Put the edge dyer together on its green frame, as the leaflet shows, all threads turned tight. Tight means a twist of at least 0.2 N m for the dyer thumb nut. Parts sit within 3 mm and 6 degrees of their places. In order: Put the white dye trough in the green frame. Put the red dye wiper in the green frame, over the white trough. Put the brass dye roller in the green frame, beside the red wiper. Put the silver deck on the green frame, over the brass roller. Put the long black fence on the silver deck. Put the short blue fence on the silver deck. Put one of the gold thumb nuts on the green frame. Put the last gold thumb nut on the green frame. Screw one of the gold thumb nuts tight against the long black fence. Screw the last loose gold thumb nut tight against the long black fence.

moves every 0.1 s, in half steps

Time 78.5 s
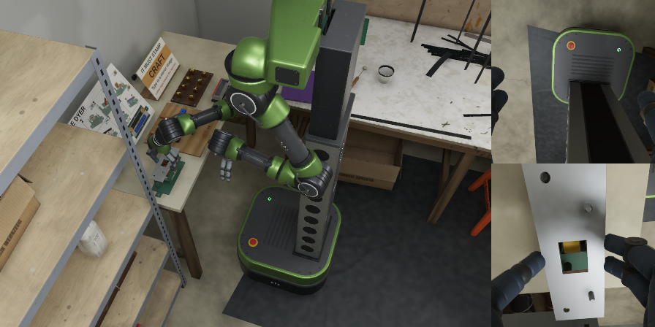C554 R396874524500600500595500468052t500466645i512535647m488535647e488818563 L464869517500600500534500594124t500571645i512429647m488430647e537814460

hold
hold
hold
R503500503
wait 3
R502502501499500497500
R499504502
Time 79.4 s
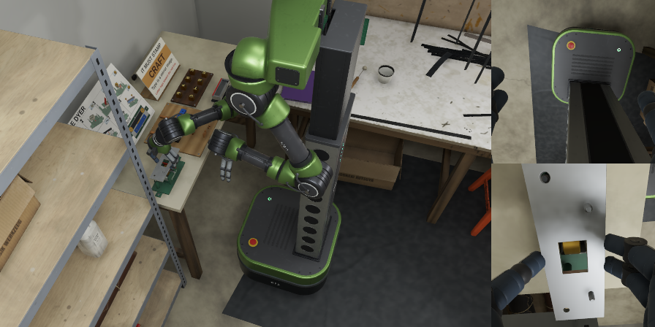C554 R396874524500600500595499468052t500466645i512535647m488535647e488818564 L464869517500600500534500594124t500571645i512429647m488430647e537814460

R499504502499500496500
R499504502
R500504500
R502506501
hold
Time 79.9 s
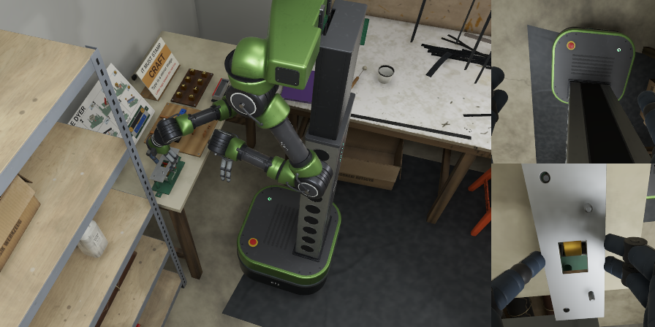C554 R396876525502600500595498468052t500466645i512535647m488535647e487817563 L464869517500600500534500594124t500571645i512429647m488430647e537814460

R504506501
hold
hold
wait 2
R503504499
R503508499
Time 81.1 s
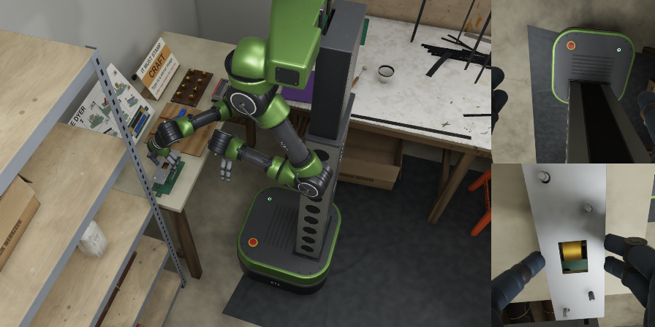C554 R396879524502600500595498468052t500466645i512535647m488535647e486817563 L464869517500600500534500594124t500571645i512429647m488430647e537814460

hold
hold
hold
hold
R504504501
R504508501
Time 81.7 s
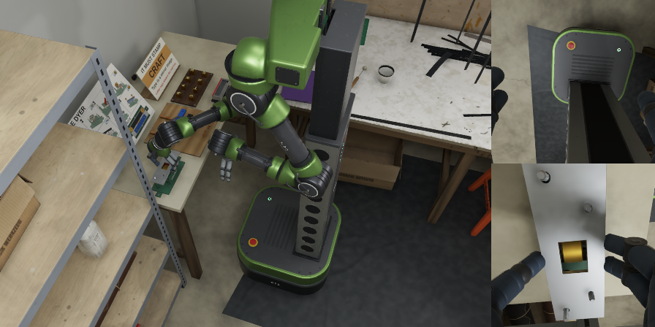C554 R396880524502600499595498468052t500466645i512535647m488535647e486817563 L464869517500600500534500594124t500571645i512429647m488430647e537814460

R504514501
R502514501
R502512501
R502510501
hold
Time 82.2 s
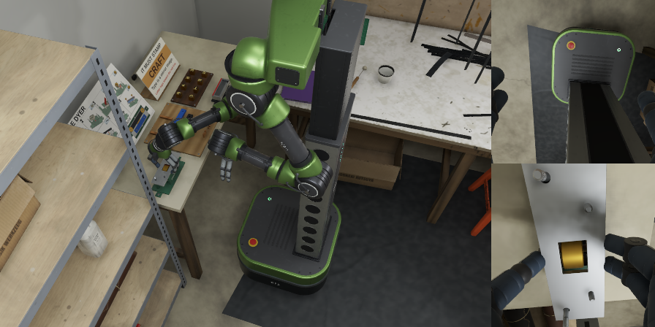C554 R396882524502600499595498468052t500466645i512535647m488535647e486817563 L464869517500600500534500594124t500571645i512429647m488430647e537814460

R504504501
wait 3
R502502501t500516497i500485497m500485497
Rt500506499i500495499m500495499
Rt500499500i500501500m500501500
Rt500498500i500502500m500502500
Rt500497500i500503500m500503500
Rt500496500i500504500m500504500
Rt500494500i500505500m500505500
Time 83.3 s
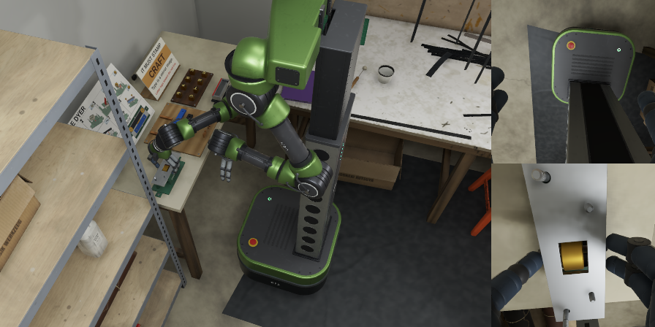C554 R396883524502600499595498468058t500463645i512538647m488538647e486817563 L464869517500600500534500594124t500571645i512429647m488430647e537815460

Rt500496501i500503500m500503500
Ri500501500m500501500
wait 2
R502498501
R502494501
R504480501
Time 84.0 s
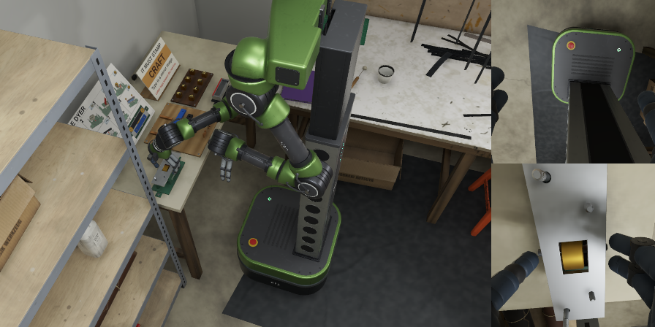C554 R395883524502600499595498468066t500458646i512541647m488541647e486817563 L464869517500600500534500594124t500571645i512429647m488430647e537814460

R504464501
R504452501
R502450501
R502464501
R502480501
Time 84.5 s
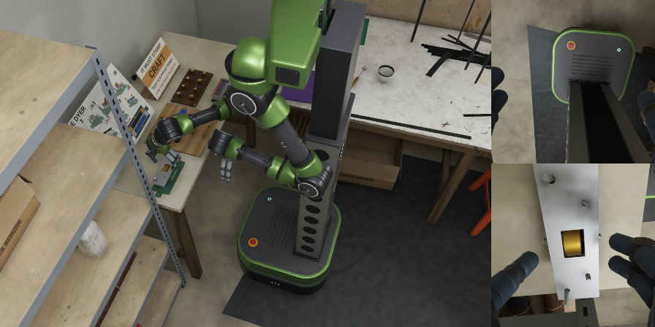C554 R396874524502600499595498468066t500458646i512541647m488541647e487817563 L464869517500600500534500594124t500571645i512429647m488430647e537814460

hold
hold
hold
R506490513t500504500i500496500m500496500
R509482529499500502500t500512500i500488500m500488500
R515488565i500488500m500488500
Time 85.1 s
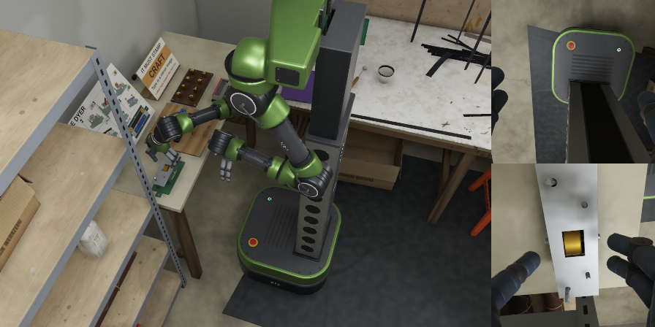C554 R396873526502600499595498468059t500462646i512538647m488538647e487818564 L464869517500600500534500594124t500571645i512429647m488430647e537814460

R520504598t500512500i500488500m500488500
R525518626501502503500t500508500i500492500m500492500
R528524637t500508498i500494499m500495499
R528526642t500503500i500497500m500497500
R528528644t500505499i500496499m500496499
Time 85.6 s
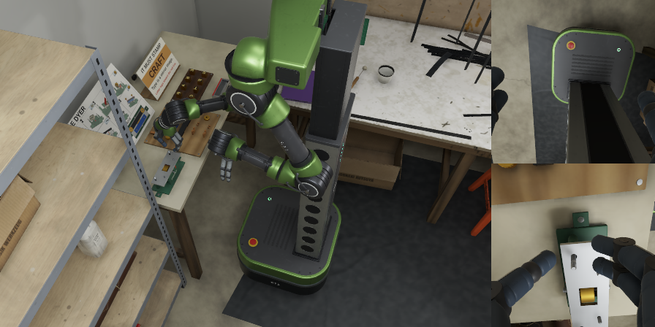C554 R400875549501600499594499467032t500476645i512525646m488525646e497824575 L464869517500600500534500594124t500571645i512429647m488430647e537814460

R528528642501502503500t500513496i500490497m500490498
R528528642t500501500i500499500m500499500
R528526642t500507498i500493499m500494499
R528526635501500503500t500494502i500502501m500502501
R524524612i500501501m500501501
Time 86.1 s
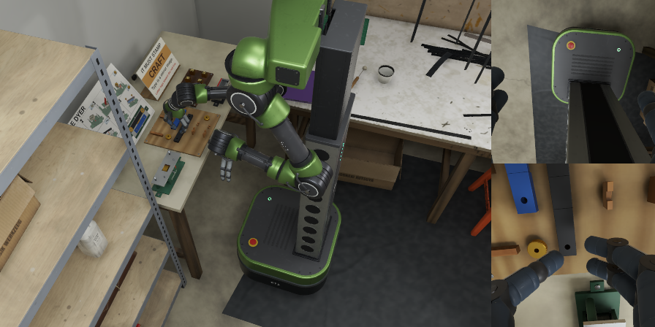C554 R405880577499600499594500467019t500483644i512518645m488519645e509828585 L464869517500600500534500594124t500571645i512429647m488430647e537814460

R519524583i500503501
R510516548502502501500
hold
R504504508
hold
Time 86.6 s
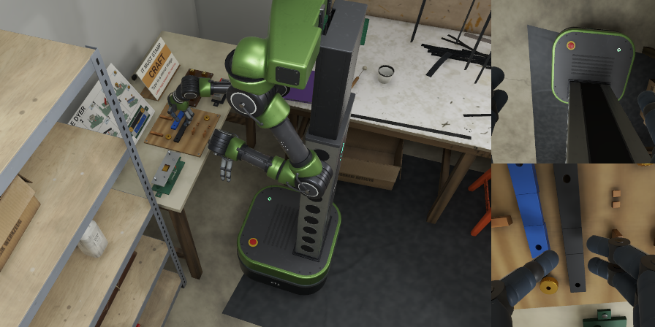C554 R407883588499600500594501466026t500478645i512521646m488521646e512829587 L464869517500600500534500594124t500571645i512429647m488430647e537814460

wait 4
R501500498
hold
hold
R501512496
R501524496
R501538496
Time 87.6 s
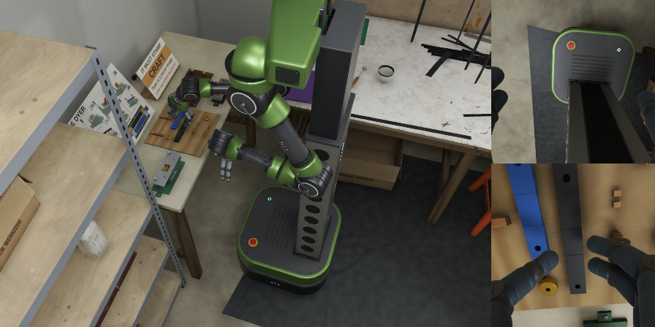C554 R407884587499600500594501466026t500478645i512521646m488521646e512829587 L464869517500600500534500594124t500571645i512429647m488430647e537814460

R501544498501500503500
R503546499
R503540499
R503528499
hold
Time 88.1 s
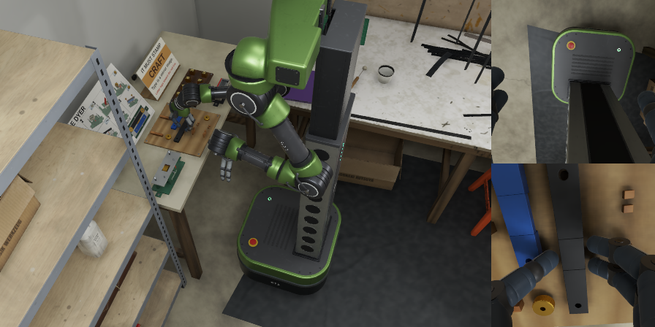C554 R407893587498600501594502466026t500478645i512521646m488521646e512829587 L464869517500600500534500594124t500571645i512429647m488430647e537814460

R502506501
hold
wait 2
Rt500503500i500496500m500496500
Rt500504500
Ri500496500m500495500
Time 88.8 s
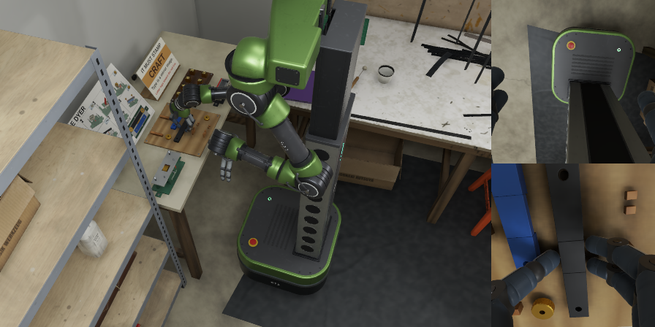C554 R407893587498600501594502466022t500480645i512519646m488519646e512829587 L465869517500600500534500594124t500571645i512429647m488430647e537814460

Rt500504500i500496500m500495500
Rt500503499i500497499m500497499
Rt500511496i500492497m500492497
Rt500518491i500486494m500486494
Rt500520491i500485494m500485494
R503496499i500484494m500484494
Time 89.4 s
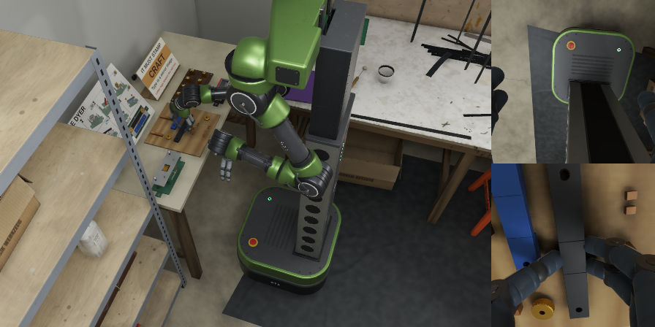C554 R407894587498600501594502466017t500483644i512517646m488517646e512829587 L464869517500600500534500594124t500571645i512429647m488430647e537815460

R503480499
R501456498
R500422489
R496396475
R490392445
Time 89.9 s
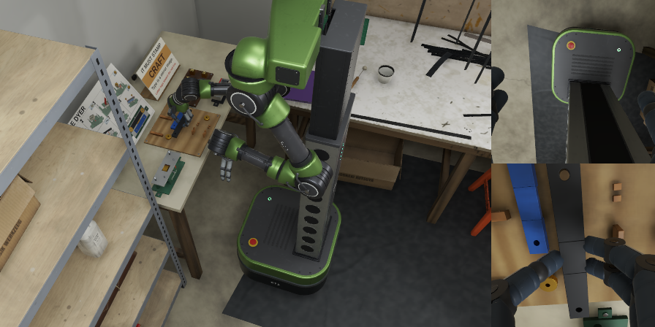C554 R407884586498600501594502466017t500483644i512517646m488517646e512829587 L464869517500600500534500594124t500571645i512429647m488430647e537814460

R481406415500498500500
R475436385
R471464367
R470486358
R469496355
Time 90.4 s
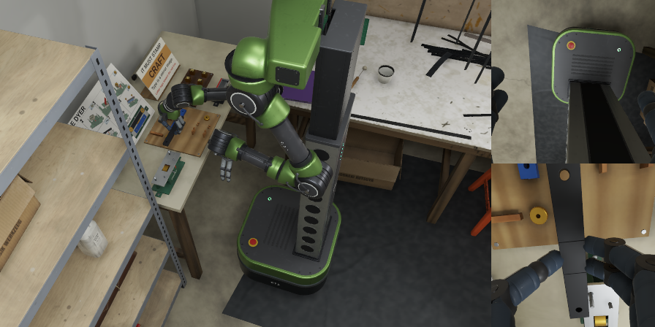C554 R401871562498600501594502467017t500483644i512517646m488517646e503827581 L464869517500600500534500594124t500571645i512429647m488430647e537815460

R469500355
R469500353498498499500
R471500356
R472500363499498502500
R477506386
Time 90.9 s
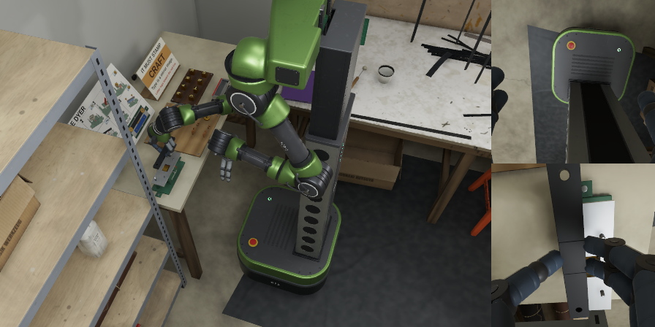C554 R394871534498600501595502467017t500483644i512517646m488517646e490820569 L464869517500600500534500594124t500571645i512429647m488430647e537814460

R485510416
R493510453
hold
R500502494
hold
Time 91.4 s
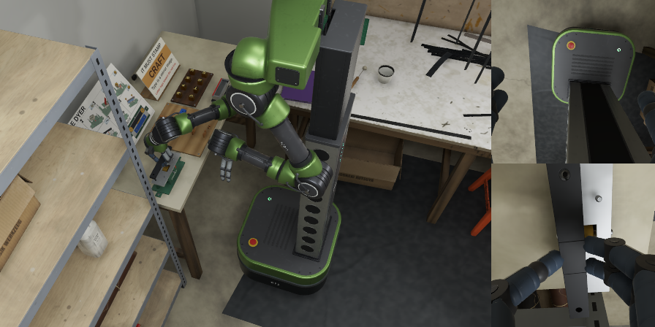C554 R392873525497600501595503467017t500483644i512517646m488517646e486817563 L464869517500600500534500594124t500571645i512429647m488430647e537814460

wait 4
R503500503
Rt500517493m500483493
hold
hold
R504500501499500496500
R503502503498500493500
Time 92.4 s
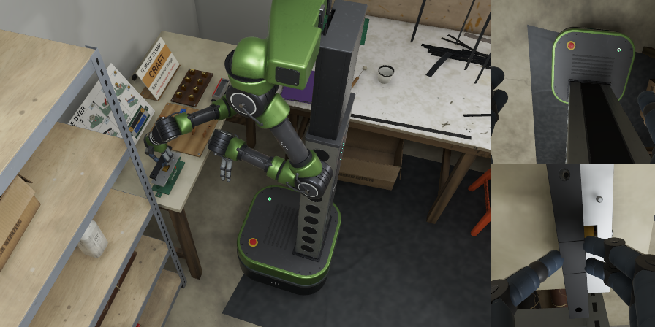C554 R392873525497600501595503468017t500483644i512517646m488517646e486817563 L464869517500600500534500594124t500571645i512429647m488430647e537814460

R503504503498500493500
hold
R502504501
R503504499
R503506499
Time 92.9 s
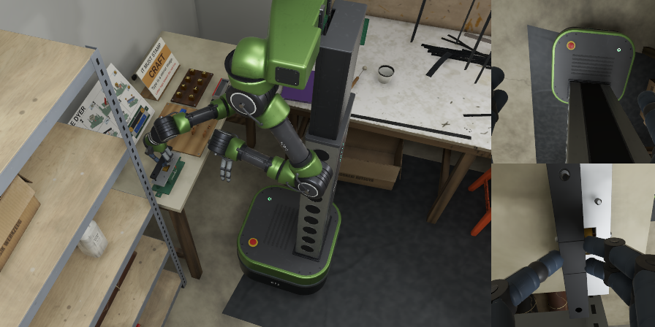C554 R392874526501600500595499468017t500483644i512517646m488517646e485816563 L464869517500600500534500594124t500571645i512429647m488430647e537814460

R503506499
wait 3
R504500501
hold
hold
R502504501
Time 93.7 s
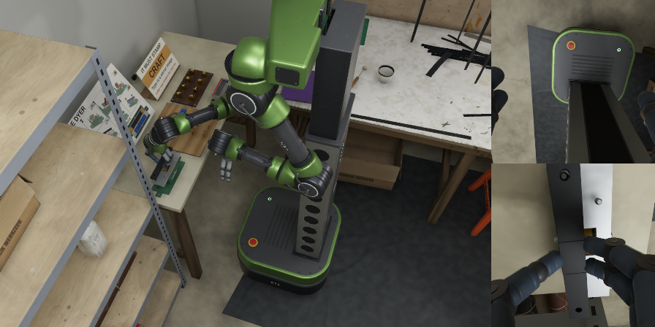C554 R392875526501600500595499468017t500483644i512517646m488517646e485816563 L464869517500600500534500594124t500571645i512429647m488430647e537814460

R502510501
R502514501
R504514501
R504512501
R504510501t500517494i500483493
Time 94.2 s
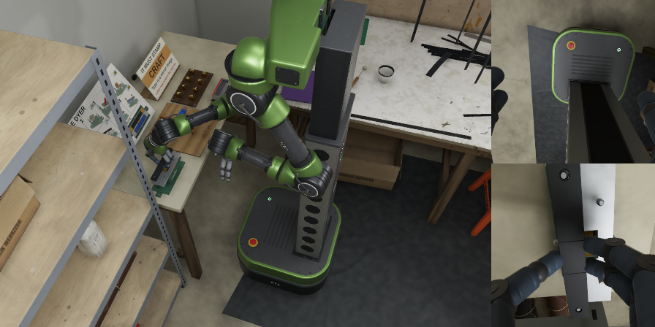C554 R392877526501600500595499467017t500483644i512517646m488517646e485816563 L464869517500600500534500594124t500571645i512429647m488430647e537814460

R502508501
hold
hold
hold
R504504501
R504508501
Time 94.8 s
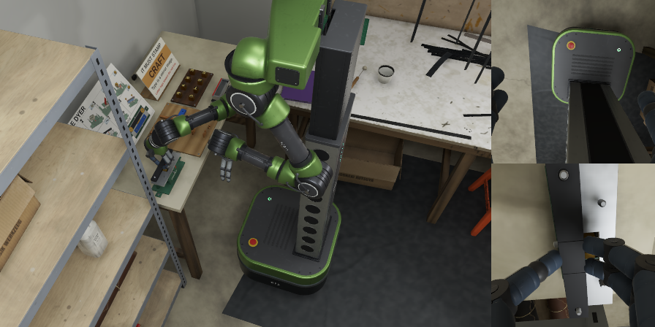C554 R392878526501600500595499468017t500482645i512516646m488516646e484816563 L464869517500600500534500594124t500571645i512429647m488430647e537814460

R504512501
R504512501
hold
hold
hold
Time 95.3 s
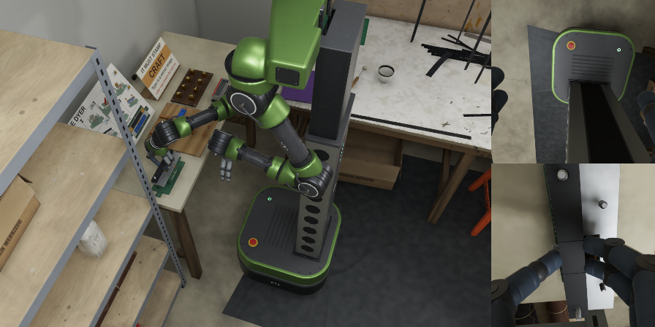C554 R392880526501600500595499468017t500482645i512516646m488516646e484816563 L464869517500600500534500594124t500571645i512429647m488430647e537814460

Rt500509497i500492497m500492497
Rt500501500i500500501m500500501
Rt500499500i500502500m500502500
Rt500498500i500503500m500503500
Rt500497500i500503500m500504500
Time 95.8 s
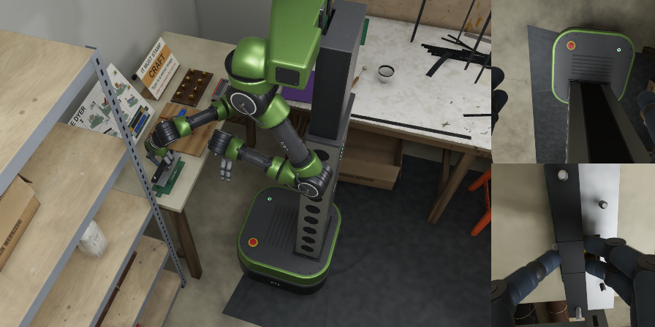C554 R392880526501600500595499468021t500479645i512518646m488518646e484816563 L464869517500600500534500594124t500571645i512429647m488430647e537814460

Ri500503500
Rt500499499i500503500
Ri500503500m500503501
Rm500503501
R502498501i500502500m500504501
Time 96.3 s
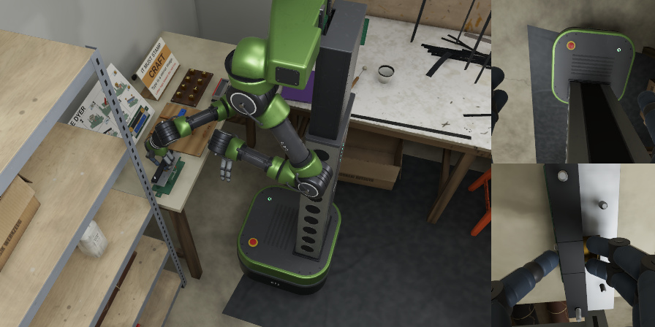C554 R392880526501600500595499468025t500478644i512521646m488519645e484816563 L464869517500600500534500594124t500571645i512429647m488430647e537814460

R502492501
R502478501m500504501
R502468501
R503460499t500499501m500501500
R504466501i500500501
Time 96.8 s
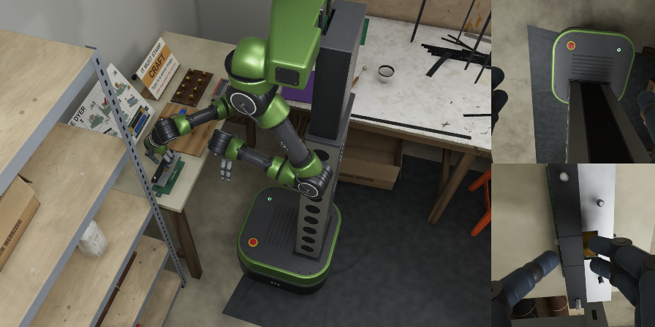C554 R392876526501600500595499467028t500478644i512522646m488523646e485816563 L464869517500600500534500594124t500571645i512429647m488430647e537814460

Rt500499501i500501501
R504490501
Rt500499500
hold
hold
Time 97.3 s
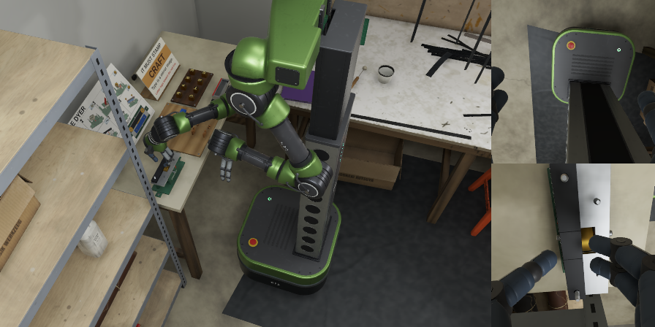C554 R393873526501600500595499468030t500476645i512523647m488523646e485816563 L464869517500600500534500594124t500571645i512429647m488430647e537814460

R521498507t500502500i500498500m500499500
R543498517t500506499i500495499m500496499
R578498530t500502500i500498500m500499500
R606498542
R626496551t500498501
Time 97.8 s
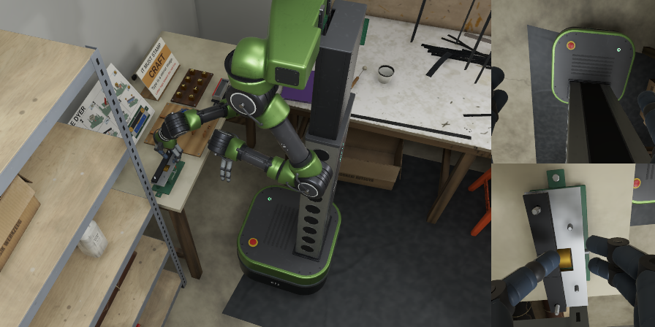C554 R404872530501600500595499468025t500479645i512520647m488521646e493821567 L464869517500600500534499594124t500571645i512429647m488430647e537814460

R636496555i500501500
R639496556
R639496556
R639496556
R637494555
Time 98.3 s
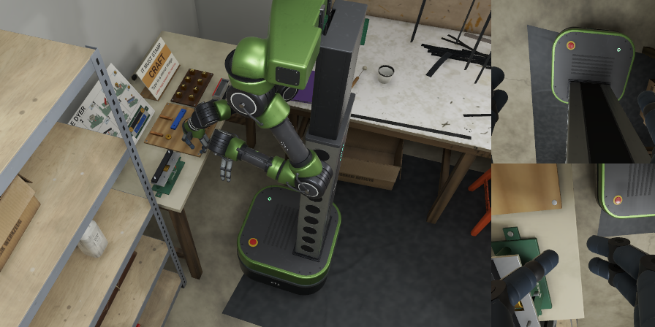C554 R429871540500600500595500468027t500478646i512521647m488522646e517829581 L464869517500600500534499594124t500571645i512429647m488430647e537815460

R639494556
R637494555
R639496556
R639496556 L499502502
R637496555 L490504516
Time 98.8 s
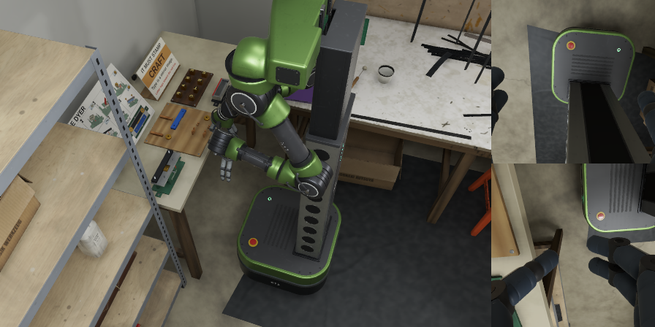C554 R459870552500600500595500468027t500478646i512521647m488522646e540829598 L464869517500600500534500594124t500571645i512429647m488430647e537815460

R637496555 L475506536
R636496553 L454512564500498500500
R632496551500500500500 L434514591
R612498544 L419518607500496500500
R585498535 L414518616
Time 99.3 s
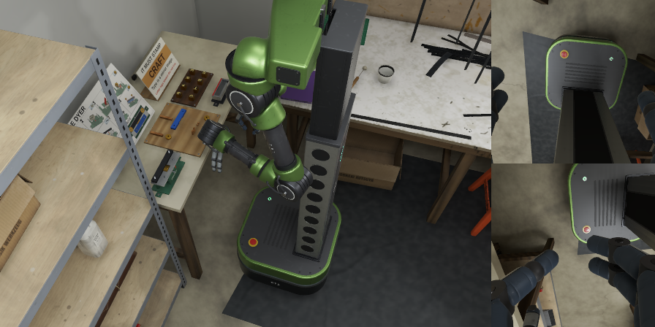C554 R484869562500600500595500468027t500478646i512521647m488522646e555820621 L453872532500600500533500594124t500571645i512429647m488430647e521823463

R552500521 L411518619
L413518620502496501500
L411518619
L412520617501496503500
R505500498 L411518619
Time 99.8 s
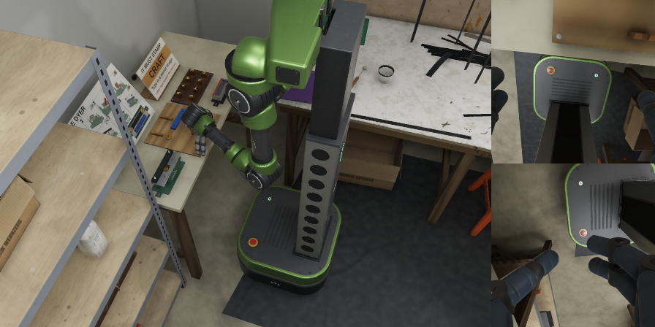C554 R488869564500600500595500468027t500478646i512521647m488522646e556816629 L435876556500600500531500595124t500571645i512429647m488430647e496830478

L414518618500496500500
L413518620
L412518617500496500500
L412518617
L412518617501496503500
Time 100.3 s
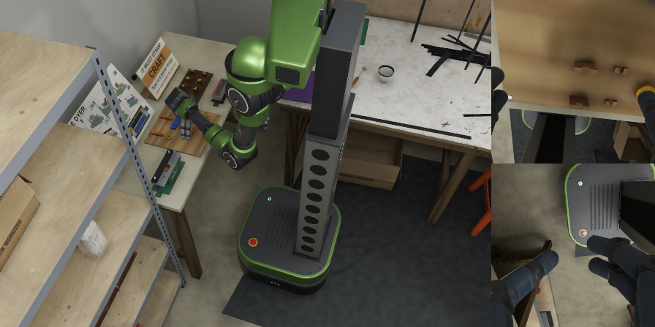C554 R488869564500600500595500468027t500478646i512521647m488522646e556816629 L419879577501600499529501596124t500571645i512429647m488430647e476828499

L412518615
L418516611
L431516592502498501500
R503502497 L451516567502498501500
L471512539
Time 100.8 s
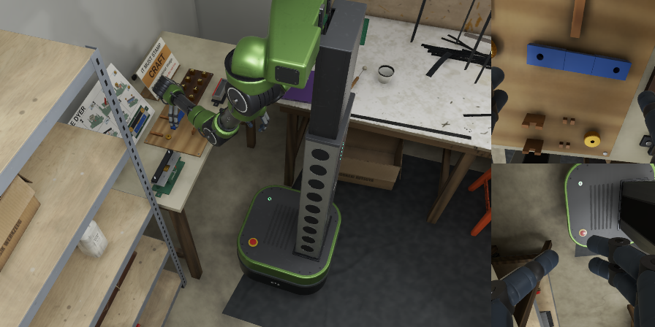C554 R488869564500600500595500468027t500478646i512521647m488522646e555816629 L403883599501600499527501596124t500571645i512429647m488430647e459818518

hold
hold
hold
hold
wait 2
R504502495 L501500496
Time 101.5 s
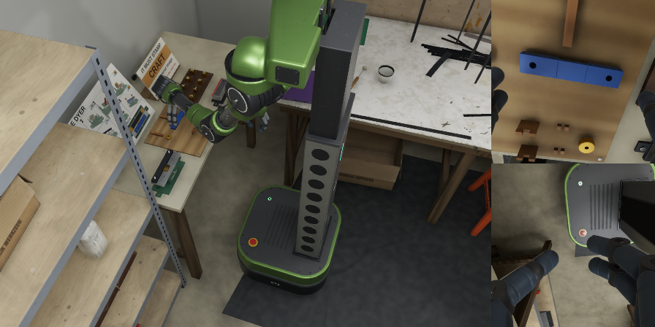C554 R488869564500600500595500468027t500478646i512521647m488522646e555816629 L402884601500600500527500596124t500571645i512429647m488430647e457816520

R505502493
L500498494
R505502493 L501498496
hold
hold
